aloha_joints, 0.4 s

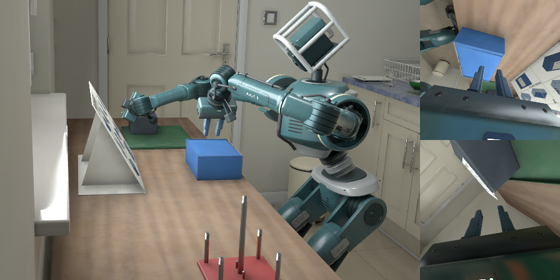R joints 93 39 -101 68 -155 111 42, 591 -485 915, 7 -96 -26, 45 26 -85, 34. L joints 108 46 -89 94 126 -82 134, 457 127 964, -6 -50 -86, 99 -12 0, 26. Torso joints 222. Base. Camera 1072 1749 1376, -34 -91 -25, -94 34 4
[1.893, 0.809, -1.549, 1.645, 2.198, -1.439, 2.337, 0.24, 1.623, 0.677, -1.764, 1.180, -2.710, 1.933, 0.740, 0.31, 0.222, 0.000, 0.000, 0.000]

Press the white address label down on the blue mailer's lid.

[1.892, 0.810, -1.550, 1.647, 2.197, -1.438, 2.337, 0.24, 1.579, 0.478, -1.991, 0.792, -2.586, 1.885, 0.641, 0.31, 0.222, 0.000, 0.000, 0.000]
